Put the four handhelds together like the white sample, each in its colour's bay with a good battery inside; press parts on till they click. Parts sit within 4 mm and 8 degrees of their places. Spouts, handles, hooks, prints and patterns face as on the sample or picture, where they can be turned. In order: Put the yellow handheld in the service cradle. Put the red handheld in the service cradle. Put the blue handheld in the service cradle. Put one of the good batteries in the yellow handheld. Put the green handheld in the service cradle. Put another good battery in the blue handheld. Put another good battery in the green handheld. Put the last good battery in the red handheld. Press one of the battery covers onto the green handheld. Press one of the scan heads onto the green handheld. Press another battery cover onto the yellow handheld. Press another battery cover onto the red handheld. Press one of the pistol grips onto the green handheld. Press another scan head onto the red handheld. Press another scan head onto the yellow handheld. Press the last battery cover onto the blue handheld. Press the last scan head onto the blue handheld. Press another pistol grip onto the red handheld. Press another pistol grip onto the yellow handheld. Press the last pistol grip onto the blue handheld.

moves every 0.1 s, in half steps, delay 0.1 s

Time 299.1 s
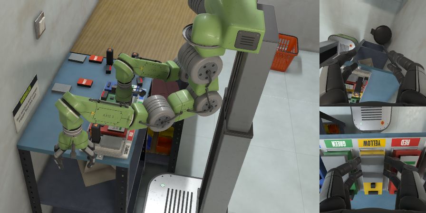C541 R485791567500600500486500401048t519468646i518532646m482532646r482467646e549752602 L450761471500600500401500486076t518546646i518454647m482454647r482546647e518725498

hold
hold
R503500501t500515496i500478494m500478494r500523494e503492501 Le498502501
R503504501t500505499i500492499m500492499r500508499
R503504501t500499500i500501500m500501500r500499500
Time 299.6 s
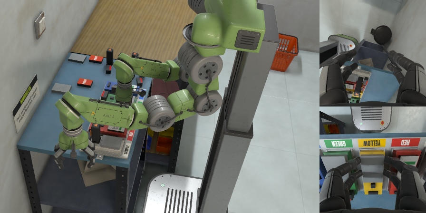C541 R485791567500600500486500401049t519467646i518532646m482532646r482467646e550751602 L450761471500600500401500486076t518546646i518454647m482454647r482546647e518725498

Rt500499500i500501500m500501500r500499500
Rt500499500i500502500m500502500r500499500
Rt500498500i500502500m500502500r500498500
R503494503t500496500i500504500m500505500r500496500
R500486504t500496500i500504500r500496500
